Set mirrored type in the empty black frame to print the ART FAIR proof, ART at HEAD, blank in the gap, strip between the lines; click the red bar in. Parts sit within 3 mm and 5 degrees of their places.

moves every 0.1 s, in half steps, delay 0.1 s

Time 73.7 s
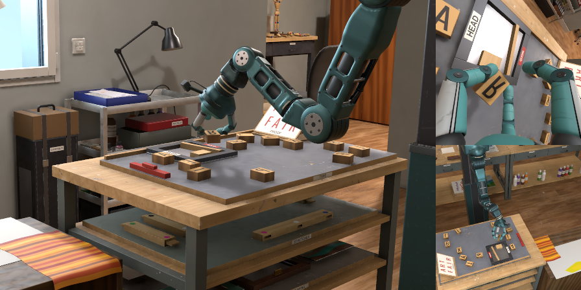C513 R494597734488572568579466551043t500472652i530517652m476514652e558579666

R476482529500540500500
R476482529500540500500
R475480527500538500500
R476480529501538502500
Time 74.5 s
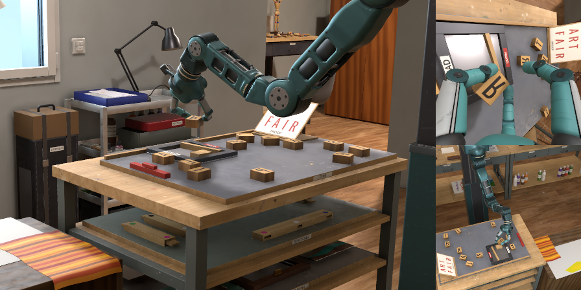C513 R485590745524573565594466504043t500472652i530517652m476514652e539566675

R477478531500538500500
R477474531500538500500
R476472529501538502500
R481476522501530502500
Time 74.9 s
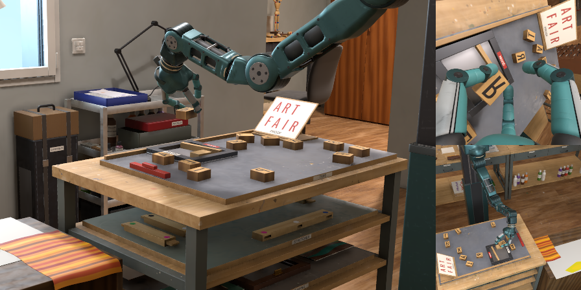C513 R481585752541572555591465478043t500472652i530517652m476514652e527552681

R489482514500518500500
R496490506500508500500
hold
R500500500
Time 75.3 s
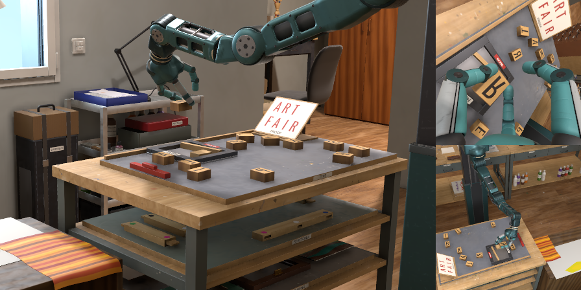C513 R478581755549572548587466463043t500472652i530517652m476514652e521539685

hold
hold
R500502500
R500508500e500506500
R500522500e498520501
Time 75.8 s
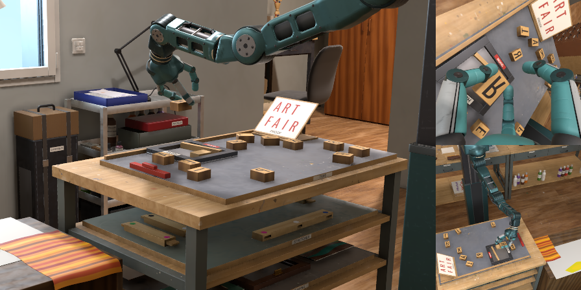C513 R478582755549572549587466464043t500472652i530517652m476514652e521539685

R500538500e500536500
R500552500e500544500
R500550500e500542500
R500542500e500540500
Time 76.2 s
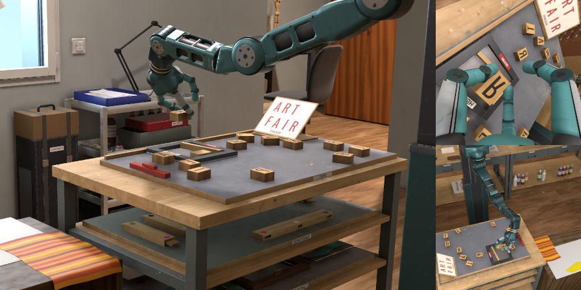C513 R478590755549572549587466464043t500472652i530517652m476514652e521545685

R500540500e500540500
R500540500e500540500
R500538500e500540500
R500538500e500540500
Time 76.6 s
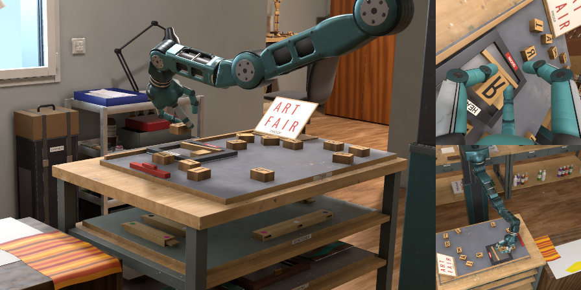C513 R478599755549572549587466464043t500472652i530517652m476514652e521553685

R500538500e500540500
R500538500e500540500
R500528500e498540501
R500514500e498526501
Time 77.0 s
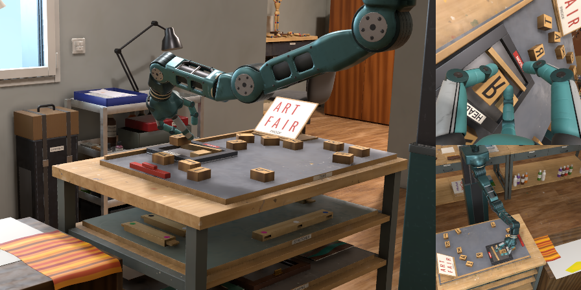C513 R478607755549572549587466464043t500472652i530517652m476514652e521562685

hold
hold
hold
hold
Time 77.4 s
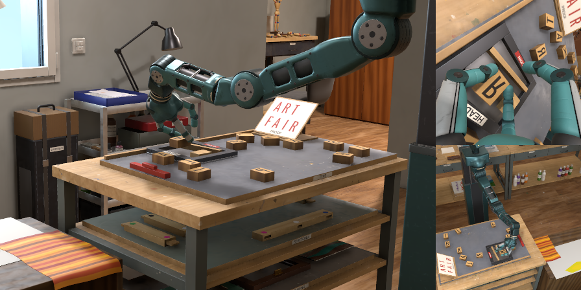C513 R478607755549572549587466464043t500472652i530517652m476514652e521565685

R504506498498500505500
R508510498499500512500
R508514498
R504514500
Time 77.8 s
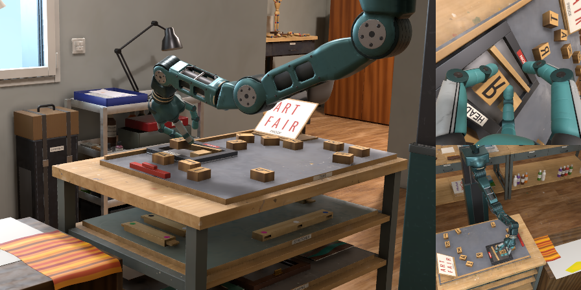C513 R479609755545575548588470464043t500472652i530517652m476514652e522568684

R500516500
R500518500
R500516500
R500510500
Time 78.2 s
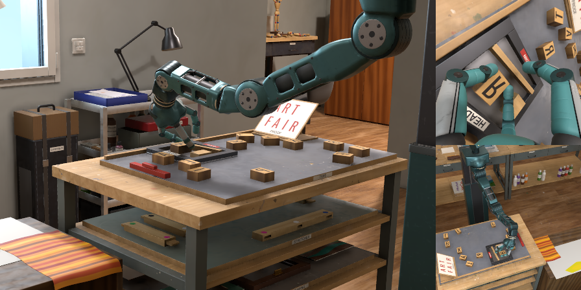C513 R479612755545575548588470464043t500472652i530517652m476514652e523570684

R500506500
hold
hold
Rt500493500m492505500
Rt500490500m487507500
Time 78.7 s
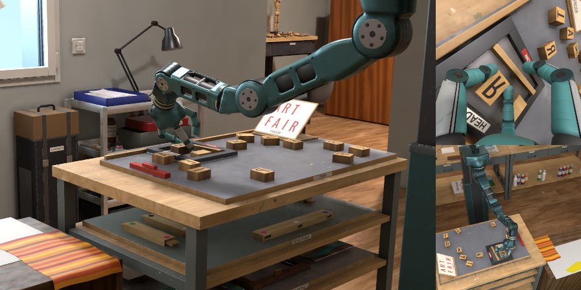C513 R479613755545575548588470464043t500472652i530517652m477513651e523570684

Rt500488500m484509499
Rt500497500m495503500
Rt500504500m504498501
Rm507496501
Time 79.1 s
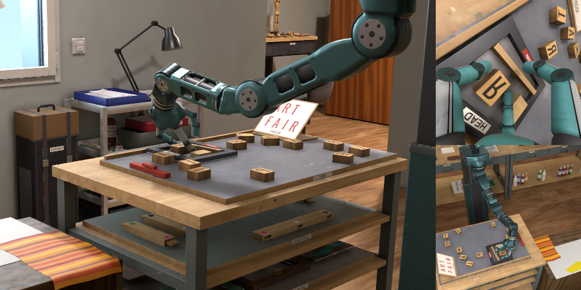C513 R479613755545575548588470464061t500461652i530517652m464521651e523570684

Rt500504500m506497501
hold
hold
hold
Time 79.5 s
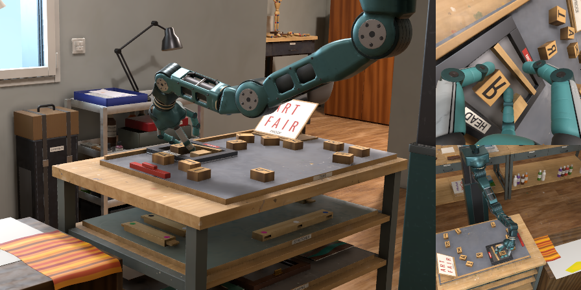C513 R479613755545575548588470464051t500467652i530517652m471517652e523570684

R500484500t500496500i503501500m497502500
R500468500t500490500i507504500m492505500
R500460500
R504466505498498501500
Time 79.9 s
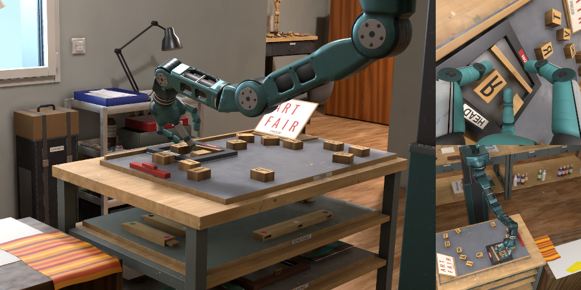C513 R479609755545575548588470464062t500460652i534519652m466519653e523570684

R520472524498486501500
R541480547498472501500
R553488559497464499500
R555492563497464499500
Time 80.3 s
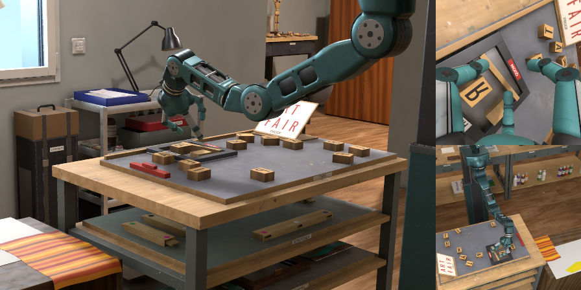C513 R485604762536576554593470479069t500457652i537521652m463521652e530575688

R552494562497462499500
R552498562497462499500
R552498562497462499500
R554500561497464497500
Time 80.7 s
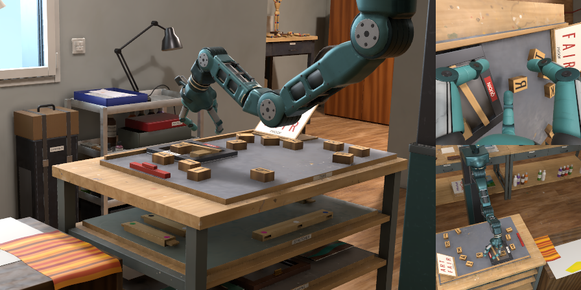C513 R496603775521577560595469506069t500457652i537521652m463521652e540578695

R555500563497462499500
R552500562497462499500
R552502562496462500500
R552502562496462500500
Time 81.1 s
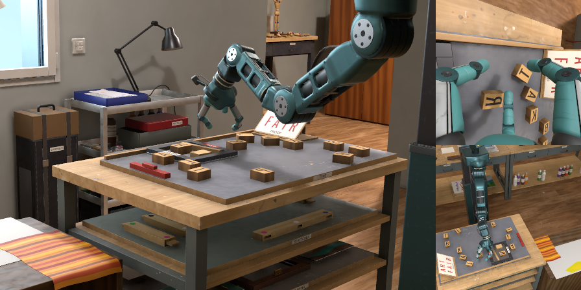C513 R505603787507578562591469528069t500457652i537521652m463521652e548577702

R553504564497462499500
R550508561497464499500
R539508548497472499500
R528506531498482501500
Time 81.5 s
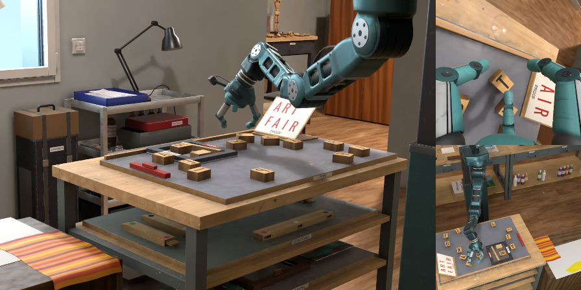C513 R515605799492580560580470552069t500457652i537521652m463521652e557569712

R513502514500490500500
hold
hold
hold
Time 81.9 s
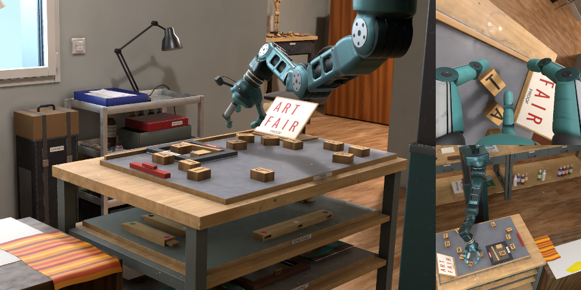C513 R517605802488580559577470557069t500457652i537521652m463521652e560564717

R508514503500502500500
R516528506
R517532508
R511526506
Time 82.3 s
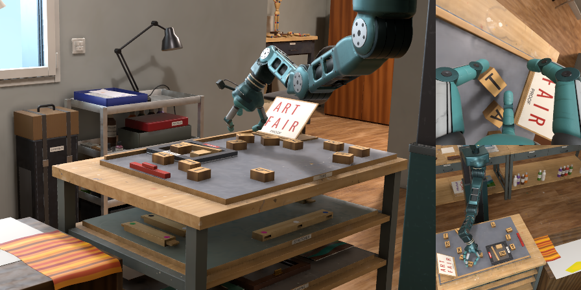C513 R520610803488580559577470556069t500457652i537521652m463521652e561564717

R506522504
R503520501
R500512500
hold
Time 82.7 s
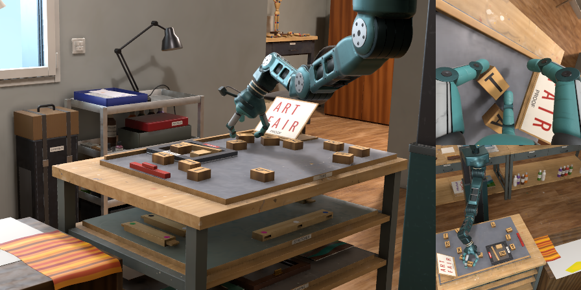C513 R521613804488580559577470556069t500457652i537521652m463521652e562564717

hold
R499500498
hold
hold
Rt500508500m507496500
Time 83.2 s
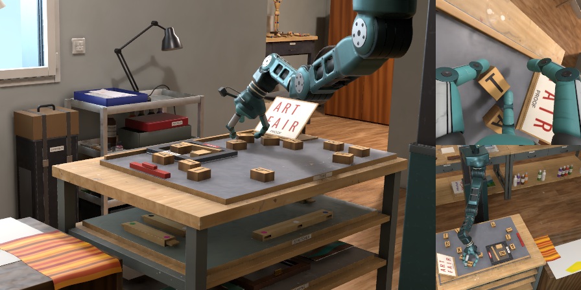C513 R521614803488580559577470556069t500457652i537521652m463521652e562565717

hold
hold
Rt500503500m503498500
Rt500504500m505497499
Rt500506500m507496499
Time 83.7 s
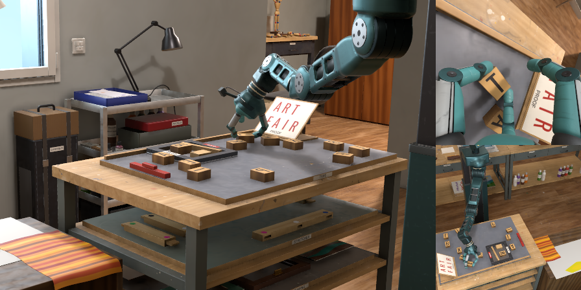C513 R521614803488580559577470556061t500463652i537521652m468519653e561565717

Rt500507500m508495498
Rt500507500m509495498
Rt500507499m510494497
Rt500507497m512493496
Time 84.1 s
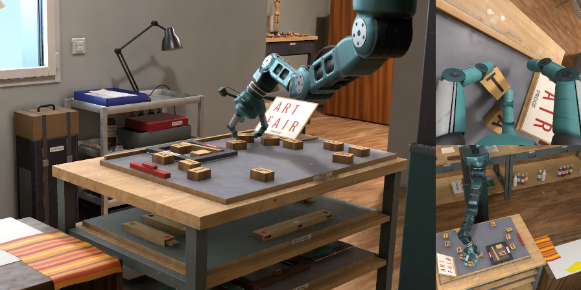C513 R521613803488580559577470556059t500465654i537521652m468518653e561565717

hold
hold
R500484500
R496468495
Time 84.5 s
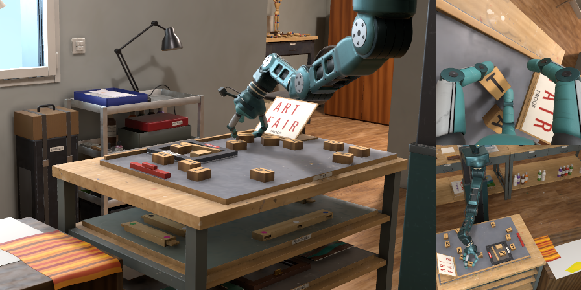C513 R521613804488580559577470556059t500464653i537521652m469518652e561565717

R478454471500492500500
R455454439499482498500
R441462419499476498500
R436472413500474500500
